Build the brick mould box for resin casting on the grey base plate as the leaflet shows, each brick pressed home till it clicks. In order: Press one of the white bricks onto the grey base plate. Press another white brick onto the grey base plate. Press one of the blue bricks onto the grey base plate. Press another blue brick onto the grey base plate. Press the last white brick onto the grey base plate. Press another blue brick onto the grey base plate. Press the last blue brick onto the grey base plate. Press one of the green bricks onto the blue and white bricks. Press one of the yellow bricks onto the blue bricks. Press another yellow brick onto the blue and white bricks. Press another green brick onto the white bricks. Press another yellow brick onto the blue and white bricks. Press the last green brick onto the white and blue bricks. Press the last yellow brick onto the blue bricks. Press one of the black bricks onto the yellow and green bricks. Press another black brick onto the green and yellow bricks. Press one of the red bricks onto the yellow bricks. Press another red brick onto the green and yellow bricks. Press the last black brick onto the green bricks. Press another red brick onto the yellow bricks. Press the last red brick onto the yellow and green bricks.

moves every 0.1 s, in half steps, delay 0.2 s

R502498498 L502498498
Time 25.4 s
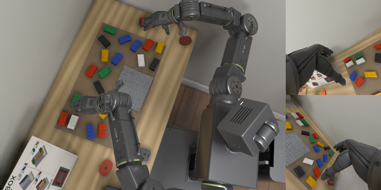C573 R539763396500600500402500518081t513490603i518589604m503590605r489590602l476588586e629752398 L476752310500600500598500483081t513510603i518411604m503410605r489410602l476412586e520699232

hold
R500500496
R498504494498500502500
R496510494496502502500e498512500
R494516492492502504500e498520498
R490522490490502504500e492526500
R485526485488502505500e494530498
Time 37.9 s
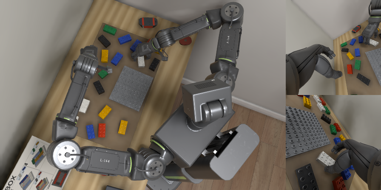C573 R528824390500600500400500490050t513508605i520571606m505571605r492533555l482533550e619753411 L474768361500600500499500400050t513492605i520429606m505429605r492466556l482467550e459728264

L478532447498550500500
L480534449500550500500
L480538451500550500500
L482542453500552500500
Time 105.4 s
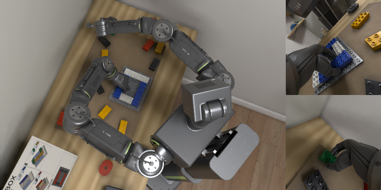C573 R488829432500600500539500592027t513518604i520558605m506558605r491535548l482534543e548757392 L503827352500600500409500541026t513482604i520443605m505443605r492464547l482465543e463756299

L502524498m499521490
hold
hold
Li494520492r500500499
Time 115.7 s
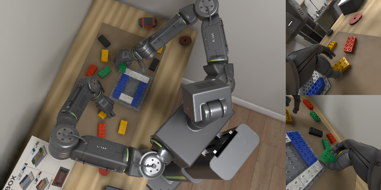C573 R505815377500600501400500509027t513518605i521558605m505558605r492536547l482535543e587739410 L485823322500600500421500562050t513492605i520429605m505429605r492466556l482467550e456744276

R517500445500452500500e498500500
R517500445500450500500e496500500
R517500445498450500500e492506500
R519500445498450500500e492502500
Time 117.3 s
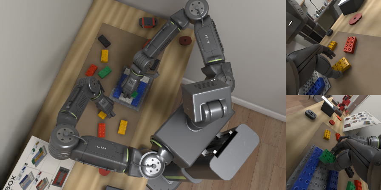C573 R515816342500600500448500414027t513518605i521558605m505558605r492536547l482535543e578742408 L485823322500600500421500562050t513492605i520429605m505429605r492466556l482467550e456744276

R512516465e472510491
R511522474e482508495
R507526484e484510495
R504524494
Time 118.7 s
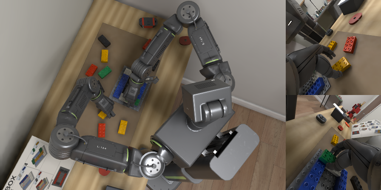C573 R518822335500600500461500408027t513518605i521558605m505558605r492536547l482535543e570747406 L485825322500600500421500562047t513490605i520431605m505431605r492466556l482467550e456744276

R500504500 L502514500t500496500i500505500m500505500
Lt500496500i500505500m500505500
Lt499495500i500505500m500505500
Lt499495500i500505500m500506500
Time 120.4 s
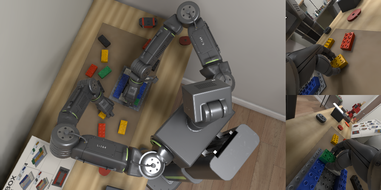C573 R517822336500600500461500408026t513519604i520558605m505557605r492536547l482535543e571748407 L485829322500600500421500562027t513481604i520442605m505442605r492467551l482467546e455748278

R502526498 Lr500499498l500499498
R502524498500500500500
hold
R504520500
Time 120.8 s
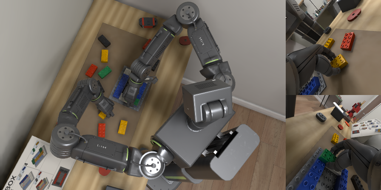C573 R517824336500600500461500408025t514519604i523556605m508556604r492536547l482535543e570749407 L485829322500600500421500562027t513481604i520442605m505442605r492466549l482466544e455748278

Lr500499499l500499500
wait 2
R504508498t502525492i496489497m497489496
R504498498t501500500i500499500m500499500
R504496498t500499500i500501500m500501500
R504494498t500499500i501502500m501501500
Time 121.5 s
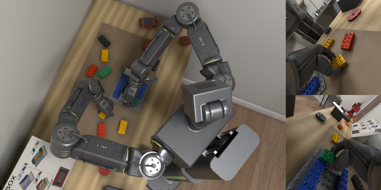C573 R517824336499600500461500408025t514518605i523556604m508556604r492536547l482535543e570749407 L485829322500600500421500562027t513481604i520442605m505442605r492465547l482465543e455748278

R504490498t500499500i501502500m501502500
R504482498t500499500i501502500m501502500
R504464498t500493499i499508500m500509500r500500501l500500501e508478500
R502450502500502500500t499490500i498513501m498513501r500498505l500498504e514470501
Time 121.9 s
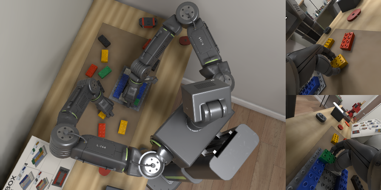C573 R517823336500600500461500408031t514515605i524558605m508558604r492536547l482535543e570748407 L485829322500600500421500562027t513481604i520442605m505442605r492465547l482465543e455748277

R489454522500512500500t499493500i497510501m497510501r500499504
R476468547500526500500t499497500l500499502 L502498500
R463484568500538500500i498501500r500498503l501500501 L502490500
R454494582500546500500i499501500m499501500r500498503l501500501 L502480500
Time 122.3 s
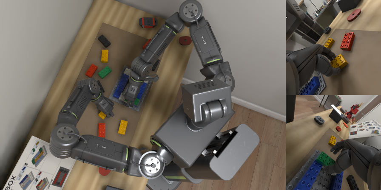C573 R517816336500600500459500409050t513507605i522570606m507570605r492535551l482533546e573744407 L485829322500600500421500562027t513481604i520442605m505442605r492465547l482465543e455748277

R450498588500548500500e524492507 L502464498e502476494
R448498590500548500500l500500501e518490503 L504448500500498500500t500484496r499499500e502468492
R450498592502548500500t500501500r500501501l500500501 L514430507500494500500e506460494
R450498592502550500500l500500501 L533420518500490500500
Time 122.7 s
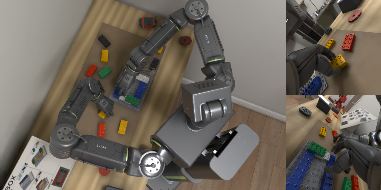C573 R509814349500600500439500421051t513507604i520571606m505571605r492533554l482533548e578743409 L485826322500600500421500562027t513481604i520442605m505442605r492465547l482465543e455746277

R450500592502550500500r500501501l500500501 L560432535500486500500
R450500592502550502500l500500502 L588452550500484500500e520476549
R450500592502550502500 L605476561500482500500e527486571
R448500592502548502500 L613490565500482500500e532492582
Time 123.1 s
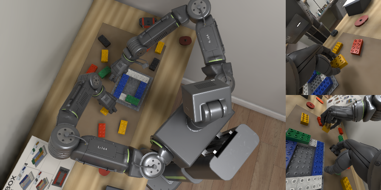C573 R500814364501600500419500441051t513508604i520571606m505571605r492534555l482533549e580741409 L490815325500600500418500558027t512481604i520442605m505442605r491464547l482465543e457739276

R448500590502548500500 L617498568500480500500e536500586
R448502588502548500500 L615502565500480500500e538506584
R450516584502550500500e470512493 L605506559502482498500e533524574
R456534576502548502500e468526495 L592514550502486498500e527536563
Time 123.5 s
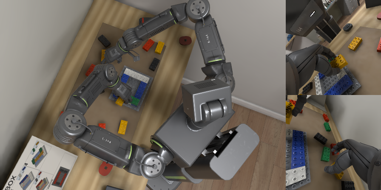C573 R492815380500600500406500466051t513508604i520571606m505571605r492534555l482533550e578740408 L507812336499600500413499549027t512481604i520442605m505442605r491464547l482465543e462737289

R467546555502542502500e472540499 L570518537e520544547
R478546533502532502500e480540499 L551520526e512548537
R489534514502520500500e488532501 L529528513e501558518
L514536505e494558506
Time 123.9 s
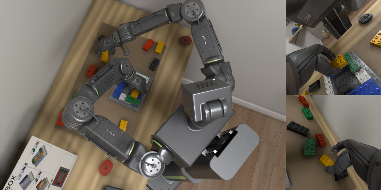C573 R484819393500600500400500493051t513508604i520571606m505571605r492534555l482533550e573743407 L523813345499600499409500542027t512481604i520442605m505442605r491464547l482465543e467741301

L502538496e492550500
L498534492e494534498
L496524490500498500500
L498516490
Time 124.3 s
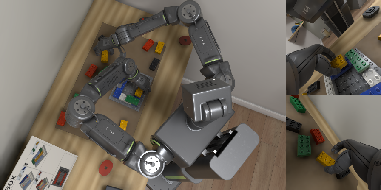C573 R482823395500600500400500502051t513508604i520571606m505571605r492534555l482533550e572747407 L527819347500600500409500541027t512481604i520442605m505442605r491464547l482465543e467750303

L498508492
hold
hold
hold
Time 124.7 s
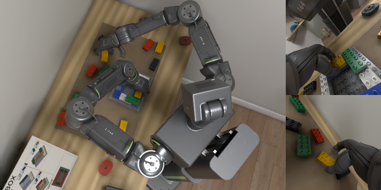C573 R482823395500600500400500502051t513508604i520571606m505571605r492534555l482533550e572747407 L526822346500600500408500540027t512481604i520442605m505442605r491464547l482465543e466752302

hold
R500516496t500505500i500496500m500495500 L500500496
R500532496500498500500 L500500496500498500500
R500536496t499505500i500496500m500495500 L500500494t502484496
R500528496t499504500i500495500m500495500 L500502494
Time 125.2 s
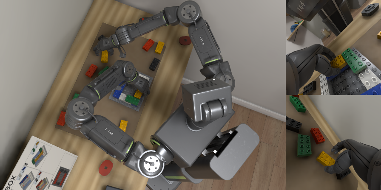C573 R482825395500600500400500502047t513510604i520569606m505569605r492534555l482533550e572747407 L526822346500600500408500540027t512481604i520442605m505442605r491464547l482465543e466752302

Rt500504500i500495500m500495500 L500504496
Rt500504500i500495500m500495500 L500504496
Rt500504500i500494500m500495500 L498504496
Rt500504500i500494500m500495500
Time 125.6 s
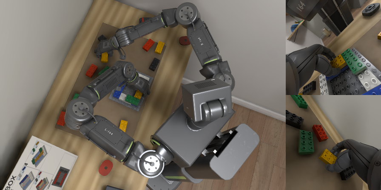C573 R482829395500600500400500501036t513515604i520564606m505563605r492534555l482533550e571750407 L526822345500600500408500539027t512481604i520442605m505442605r491464547l482465543e466752302

Rt500504500i500494500m500495500
Rt500500499i500498500m500499500
Rt500506499i499497499m500498499l500500499
Rt501512497i499494498m500496498r500500497l501500498
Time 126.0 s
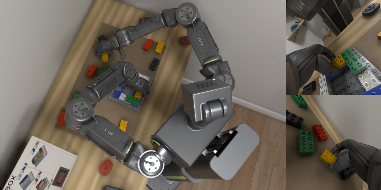C573 R482829395500600500400500501029t513517605i521558606m505558605r492534555l482533550e571750407 L526822345500600500408500539027t512481604i520442605m505442605r491464547l482465543e466752301

Rt501516497i499493498m500494498
Ri499493498l501500498
Rt502515497i499492498m500493498r500500498l501500498
Rr500500498
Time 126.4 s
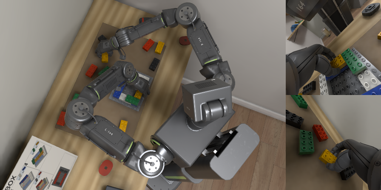C573 R482829395500600500400500501027t512518604i520558605m505558605r492534553l482533548e571750407 L526822345500600500408500539027t512481604i520442605m505442605r491464547l482465543e466752301

Rr500500498l500500498
hold
Rr500500498l500500498
hold
hold
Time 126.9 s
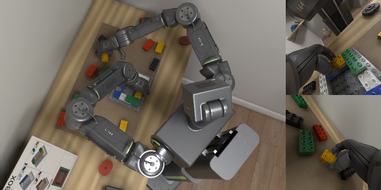C573 R482829395500600500400500501027t513518604i520558605m506558605r492534550l482533545e571750407 L526822345500600500408500539027t512481604i520442605m505442605r491464547l482465543e466752301

Rr500501498l500501499 L500508496t504473492i499514496m500514495
L500514496t506460482i498522492m499520491l501501500
L500520496t507456477i497524490m499522489
L498524496m500522489
L498526498m502521490
Rt501515497r499501499l500501499 L500522500l500499500
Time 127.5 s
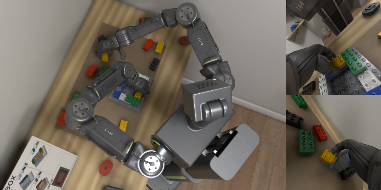C573 R482829395500600500400500501027t513518604i520558605m506558605r492535548l482534544e571750407 L526823345500600500408500539025t512481604i520444605m502444604r491464547l482465543e466753302

R500500500 Lt508455476i500522492m506520491
L498520502500498500500
hold
L498518498
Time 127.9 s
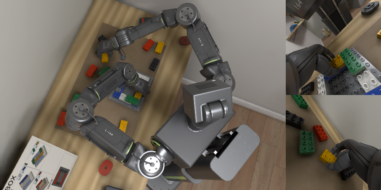C573 R482829395500600500400500501027t513518604i520558605m506558605r491535547l482535543e570750407 L526824345500600500408500540025t511482604i518444604m500444604r491464547l482465543e466754302

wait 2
L500508498t503475492i498511497m502511496
L500498498t501500500i500501500m500501500
L500496500t500501500i500499500m500499500
R500496498 L500496500t500501500i500498500m499499500e502492502
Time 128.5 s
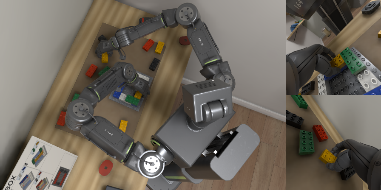C573 R482829395500600500400500501027t513518604i520558605m506558605r491535547l482535543e570751407 L526824345500600500408500539025t512482604i520444605m502444604r491464547l482464543e465754302

R500490498 L500490498t500501500i500498500m499499500
R502480496 L502482498t500502500i500498500m499498500
R502464496 L502464498t500507499i500492500m501491500r500500501l500502502
R502450496500498500500e510474500 L498448498500498500500t500510499i500488500m502485500r501503503l500501503
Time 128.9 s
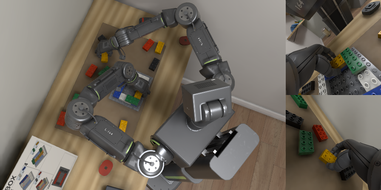C573 R482829395500600500400500501027t513518604i520558605m506558605r491535547l482535543e571750407 L526824345500600500408500539031t512484605i520441605m502441604r491464547l482464543e466753302

R502450496500486500500e510476500 L490452498500488500500t500507500i500490500m503489501r500502505l501502504
R504456496500472500500 L480468495500474500500m502496501r500501503l500501502
R506460494500460500500 L468484495500462500500r500500502l500500501
R510462490498454500500 L460492492500454500500m501501500r500500502l500500501e474484449
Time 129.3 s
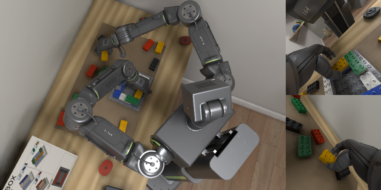C573 R482822395500600500400500499027t513518604i520558605m506558605r491535547l482535543e572746407 L526817345500600500407500537050t512492604i520430605m503429605r492466550l482466546e465749300

R519466487498450500500 L458496494500452500500t500499500
R523468483500448502500 L458496492500450500500r500500502
R527474481500448502500 L458498492500450500500r500500502l500500501
R529478477500448500500 L458498492500450500500l500500501
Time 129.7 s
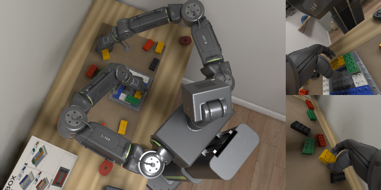C573 R484816394500600500403500475027t513518604i520558605m506558605r491535547l482535543e576748409 L520815345500600500401500514052t512493604i520429605m505429605r492466553l482467548e461746292

R531486477500448500500 L458500492500450500500l500500501e484484447
R533492476500448500500 L458500494500452500500r500500501l501500501
R535496478500448500500 L458500494500452500500
R537498478500450500500 L458498494500452500500
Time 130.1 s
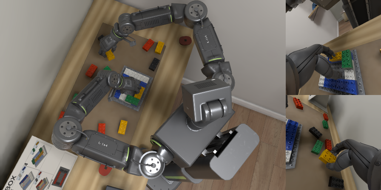C573 R488812391500600500415500447027t513518604i520558605m506558605r491535547l482535543e579753410 L513814343500600500401500485051t512493604i520429605m505429605r492466555l481467549e457744282

R535498476498450500500e496512498 L458498492500450500500l500500501
R535498476498450500500 L458500492500450502500e498472458
R535498476500448500500 L458500492500450502500e502468462
R535498476500448500500 L458498494500450500500e502476466
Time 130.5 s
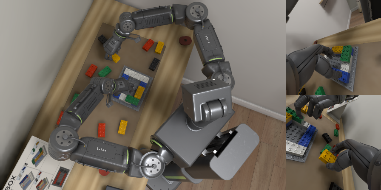C573 R494812387500600500434500425027t513518604i520558605m506558605r491535547l482535543e581756411 L505814343500600500409500458051t512493604i520429605m505429605r492466556l482467549e456741273

R535500476500450498500 L458498494500450500500e498490460
R535500476500450498500 L458498494500452500500e496500460
R535500478500450498500 L458500492500452500500e496504460
R535498478500450500500 L458500492500452500500e496508460
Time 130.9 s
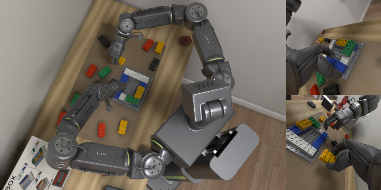C573 R500811383499600500459500409027t513518604i520558605m506558605r491535547l482535543e580757411 L498814342500600500426500433051t512493604i520429605m505429605r492466556l482467550e456737266

R535498478500450500500e484494495 L458500492500450500500e496514460
R533498478500452500500e482480493 L462498494500452502500e494518460
R525498483500466500500e484478495 L472498495500466502500e495518472
L486498497
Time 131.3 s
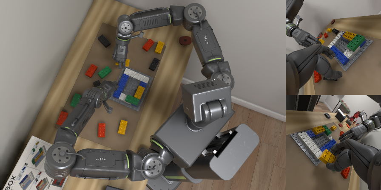C573 R505812380500600500488500401027t513518604i520558605m506558605r491535547l482535543e578757410 L491815341501600500447500415051t512493604i520429605m505429605r492466556l482467550e455738259

R506500496 L496500498500494500500
R502500498500498498500
R502500500
hold
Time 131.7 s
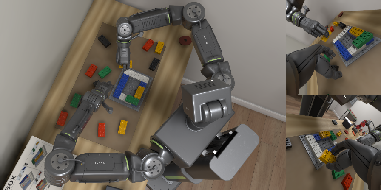C573 R508811378500600500502500400027t513518604i520558605m506558605r491535547l482535543e577754410 L487814340500600500460500408051t512493604i520429605m505429605r492466556l482467550e455740255

hold
R512498491500484500500e492486496 L488498497500484500500e497514486
R525498483500468500500e484472493 L474498497500468500500e497520478
R533498478500454500500e478458489 L462500494500454500500
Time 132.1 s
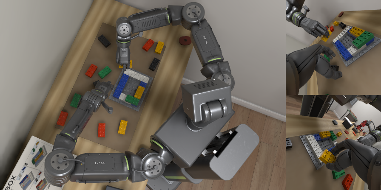C573 R508812378501600500503500400027t513518604i520558605m506558605r491535547l482535543e576754410 L487815340500600500461500408051t512493604i520429605m505429605r492466556l482467550e455740255

R535498476500450500500e479454487 L458500492500450502500
R535498478500450500500e473450483 L458498494500450502500
R535500478500450500500e473458483 L460498494502450502500
R535500478498450500500e475462483 L460500494500450500500
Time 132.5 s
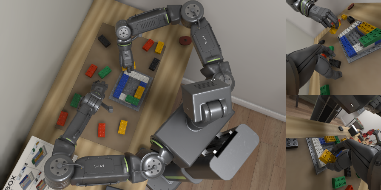C573 R513811375500600500524500403027t513518604i520558605m506558605r491535547l482535543e574748408 L482815339501600499481499402051t512493604i520429605m505429605r492466556l482467550e454743251

R535500476498448500500e477468483 L458500494500450500500
R537498478500448500500e479468483 L458498494500450500500
R537498478500450500500e475464479 L458498494500450502500
R537500478500450500500e475462477 L460498494500450502500
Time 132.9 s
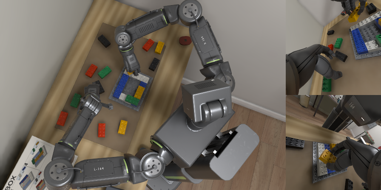C573 R518812371500600500552500414027t513518604i520558605m506558605r491535547l482535543e570741405 L474815338501600499510499401051t512493604i520429605m505429605r492466556l482467550e454745248

R535500478500450498500e473462475 L460498494500450502500
R535502476500450498500e473468475 L458498494500450500500
R535504478500450498500e475472477 L458500494500450500500
R533506480500454500500e479482481 L458500494500450500500
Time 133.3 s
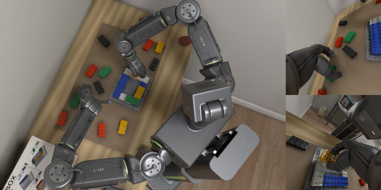C573 R524812367500600500575500433027t513518604i520558605m506558605r491535547l482535543e567735402 L467814337500600499538499408051t512493604i520429605m505429605r492466556l482467550e454746247

R529508483500460500500e483488485 L460502494500452502500
R529512483500474500500e490494492 L462506494500452502500
R529516481 L462510494500450502500
R521526485 L464516496500450502500
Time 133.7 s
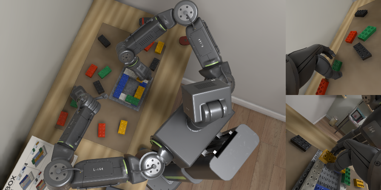C573 R529813364500600500590500456027t513518604i520558605m506558605r491535547l482535543e563731399 L460815336501600500563499423051t512493604i520429605m505429605r492466556l482467550e454747249

R512536491i500493498m499493497r500501500 L468522497500450502500e496504536
R504538492 L472528497500450502500e496504538
R500534492 L478532497500452500500e498508544
R498524492 L486530497500458500500
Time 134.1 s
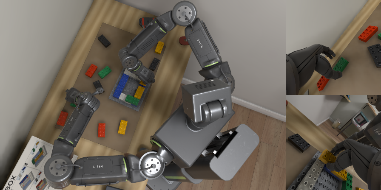C573 R533817362500600500592500461027t513518604i520558605m506558605r491536547l482535543e562732398 L453817336501600500583499444051t512493604i520429605m505429605r492466556l482467550e453749253

R498516492 L494524498500468500500
L498514498500480502500
hold
hold
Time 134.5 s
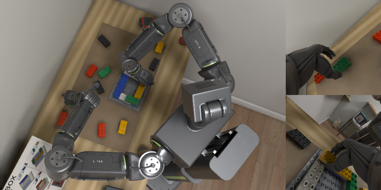C573 R532822360501600500592499461027t513518604i521558605m505558604r491536547l482535543e560735398 L450822335501600500594499466051t512493604i520429605m505429605r492466556l482467550e453750259

hold
L502498500
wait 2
L502516502500504500500t500495500i500505500m500505500
R504500500500498500500 L502532504
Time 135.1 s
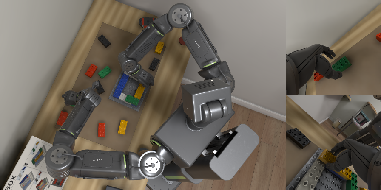C573 R532822360500600500592500461027t513518604i521558605m505558604r491536547l482535543e560735398 L450823335500600500596500470051t512493604i520429605m505429605r492466556l482467550e453751260

L502536504500504500500t500495500i500505500m500505500
R504502498 L502526502t500496500i500505500m500505500
R502502498 L502512500t500496500i500505500m500505500
R502504498 Lt500496500i500505500m500505500
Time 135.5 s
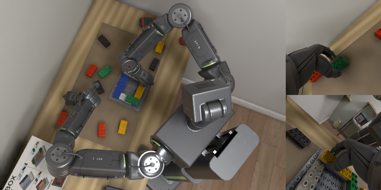C573 R532822360500600500592500462027t513518604i521558605m505558604r491536547l482535543e560735398 L450828336500600500595500469041t512488604i520434605m505434605r492466556l482467550e453753261

Rt501516496i498494499m500494499 Lt500496500i500505500m500505500
Lt500496500i500505500m500505500
Lt500496500i500505500m500505500
Lt501500500i500501500m500501500
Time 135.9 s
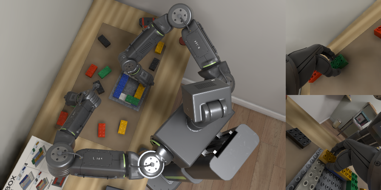C573 R532822360500600500592500462027t513518604i521558605m505558605r491536547l482535543e560736398 L450829336500600500595500468031t513483604i520440605m505440605r492466556l482467550e453754262

Lt501494499i499502499m500502499r500500499l500500499
Lt501488498i499505499m500505498r500500497l500500498
Lt501484496i499507498m500507497l501500498
Ll501500498
Lt501485496i499508498m500508497r500500498l501499498
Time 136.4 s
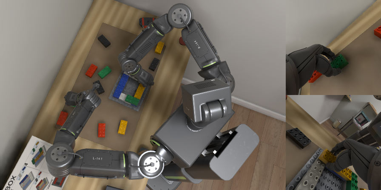C573 R532822360500600500593500462027t513519604i520558605m505558605r491536547l482535543e560736398 L450829336500600500595500468028t513482604i520442605m505442605r492466555l482467549e453754262

Lr500500498
R502506498t502526491i499487496m499488495 Lr500500498l500500498
R502510498t504539481i497479493m499481491r500500501l500500501 Lm499508498r500500498l500500498
R504516498t505542478i497477492m499479490
R504522498t505543477m499479490r500500499l501500500 Lt500485497r500500498l500500498
